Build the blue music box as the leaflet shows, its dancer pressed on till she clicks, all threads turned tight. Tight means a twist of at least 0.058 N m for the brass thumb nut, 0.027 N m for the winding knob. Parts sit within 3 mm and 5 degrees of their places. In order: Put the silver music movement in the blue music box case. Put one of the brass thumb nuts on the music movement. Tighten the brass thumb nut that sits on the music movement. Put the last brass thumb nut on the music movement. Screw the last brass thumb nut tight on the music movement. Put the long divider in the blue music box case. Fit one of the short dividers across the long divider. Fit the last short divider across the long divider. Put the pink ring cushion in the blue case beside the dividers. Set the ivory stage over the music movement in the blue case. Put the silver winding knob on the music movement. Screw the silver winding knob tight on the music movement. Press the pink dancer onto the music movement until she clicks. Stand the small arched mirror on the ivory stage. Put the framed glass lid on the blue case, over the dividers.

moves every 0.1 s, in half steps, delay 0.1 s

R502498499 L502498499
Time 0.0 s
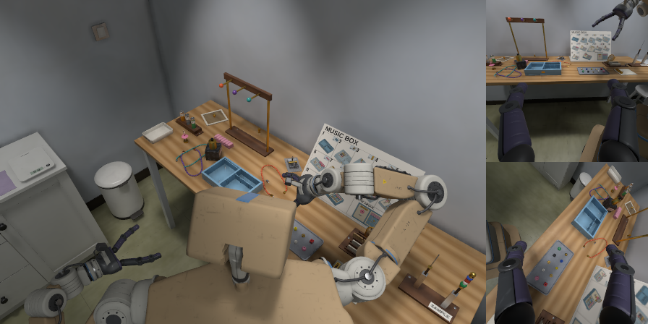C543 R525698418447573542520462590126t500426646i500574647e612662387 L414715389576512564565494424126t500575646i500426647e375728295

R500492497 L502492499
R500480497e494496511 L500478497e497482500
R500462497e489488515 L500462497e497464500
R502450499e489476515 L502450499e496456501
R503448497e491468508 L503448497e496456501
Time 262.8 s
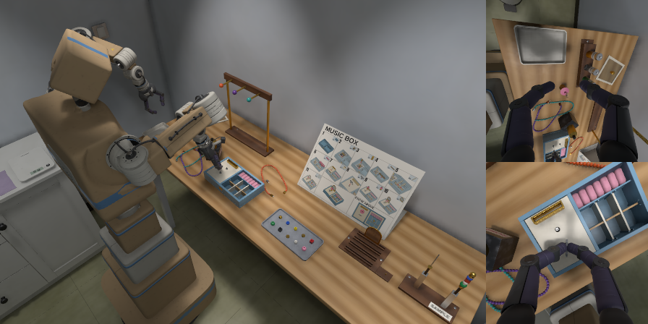C543 R465745504533594507519500402000t500492645i500506646e466645467 L385719587522595524561467573040t500529646i500472646e323631583

hold
hold
hold
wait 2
R500502500
R500506500502500499500
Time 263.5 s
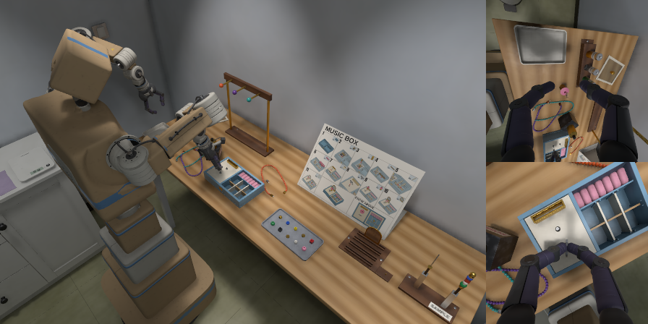C543 R465745504533594507520500402000t500492645i500506646e466645467 L386719587522595524561467573040t500529646i500472646e323631583

R500506500
R500504500
R499504498
R499504498
R500502497
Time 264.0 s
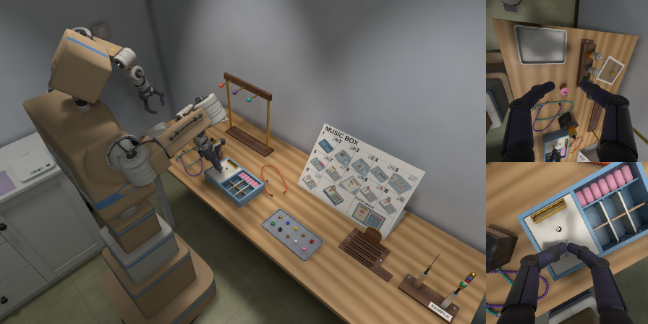C543 R465747505534594507520501402000t500492645i500506646e466647468 L385719587522595524561467573040t500529646i500472646e323631583

R499502496
R499504496
R499506496
R499506496
hold
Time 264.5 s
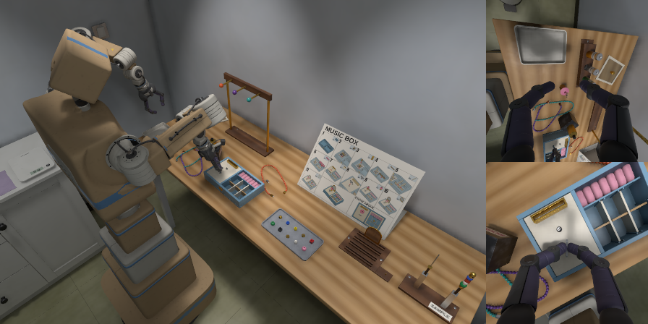C543 R465748505534594508520501402000t500493645i500506646e466648468 L385719587522595524561467573040t500529646i500472646e323631583

R500506494
hold
hold
R499500496
R499494496
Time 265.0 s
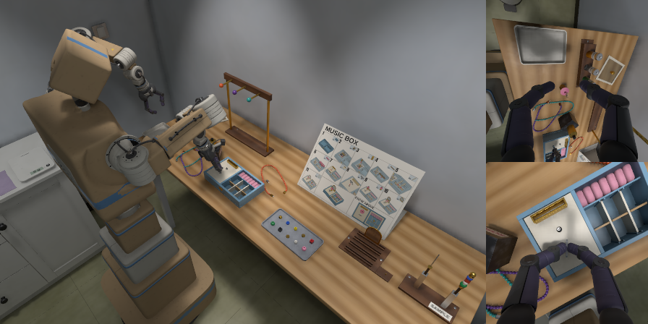C543 R465748505534594508520501402000t500493645i500506646e466648468 L385719587522595524561467573040t500529646i500472646e323631583

R499492496
R499490496
hold
R500494497
hold
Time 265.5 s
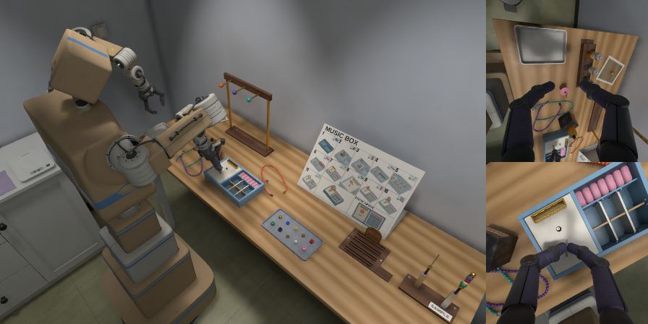C543 R465747505534594507520501402000t500493645i500506646e466647468 L385719587522595524561467573040t500529646i500472646e323631583

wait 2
R500498497
R500500497
R500502497
R500502497
R500502497
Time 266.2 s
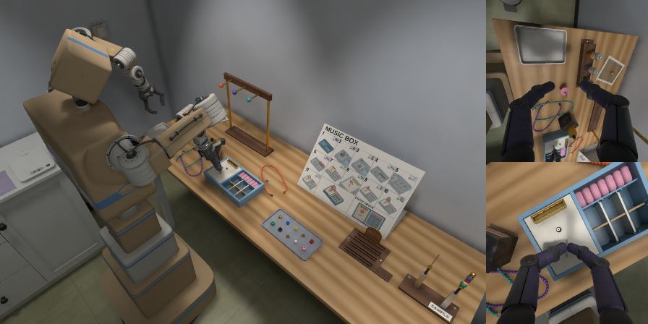C543 R465747505534594507520501402000t500492645i500506646e466647468 L385719587522595524561467573040t500529646i500472646e323631583

R500502497
R500504497
R499506496
hold
R499504496
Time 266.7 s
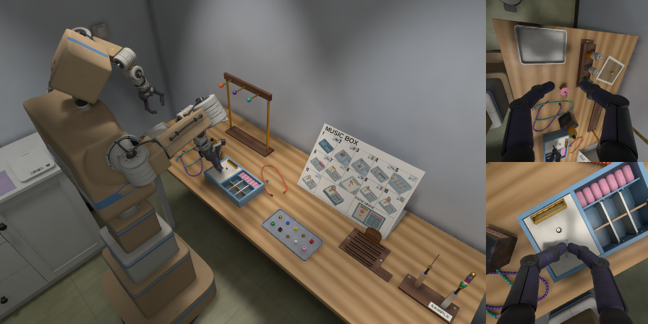C543 R465748505534594507519501402000t500493645i500506646e466648468 L385719587522595524561467573040t500529646i500472646e323631583

hold
hold
hold
R499498496
R499494496
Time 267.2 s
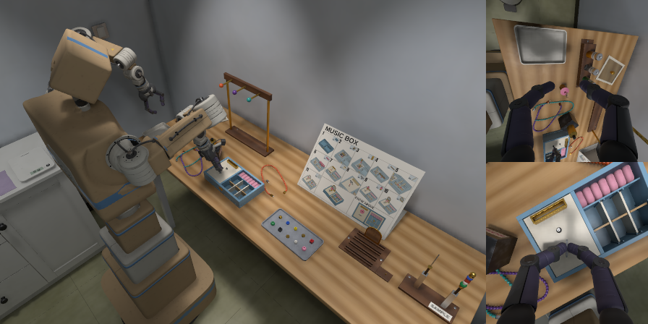C543 R465748505534594507519501402000t500493645i500506646e466648468 L385719587522595524561467573040t500529646i500472646e323631583

R499490496
R499488496
hold
R500494497
hold
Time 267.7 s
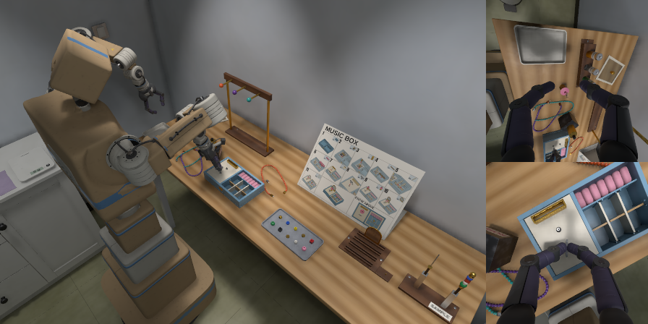C543 R465747505534594507520501402000t500492645i500506646e466647468 L385719587522595524561467573040t500529646i500472646e323631583

hold
hold
R499500498
R497502497
R497502497
R499502496
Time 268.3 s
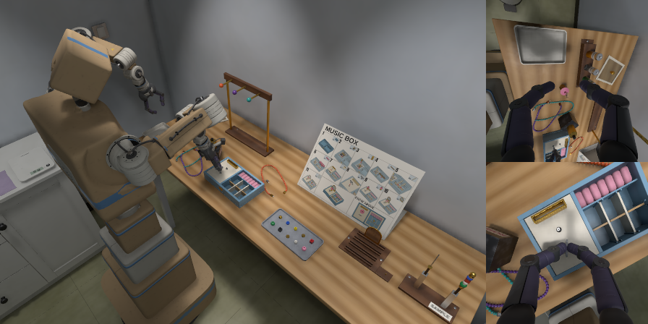C543 R465747505534594507520501402000t500492645i500506646e466647468 L385719587522595524561467573040t500529646i500472646e323631583

R500504497
R500504497
R500504497
R499504496
hold
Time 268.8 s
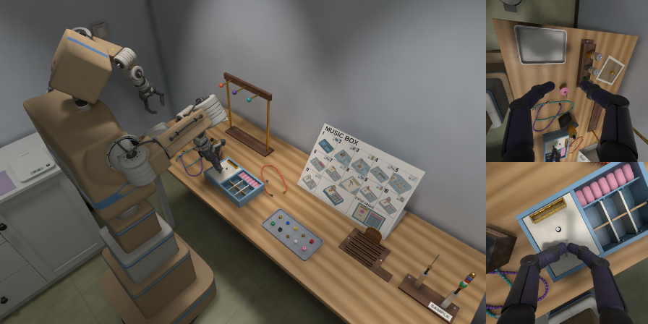C543 R465748505534594507519500402000t500493645i500506646e466648468 L385719587522595524561467573040t500529646i500472646e323631583

R499500498
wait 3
Rt500506497i500491496
Rt500499500i500499500
Rt500498500i500502500
Rt500496500i500503500
R500498497t500489500i500511499
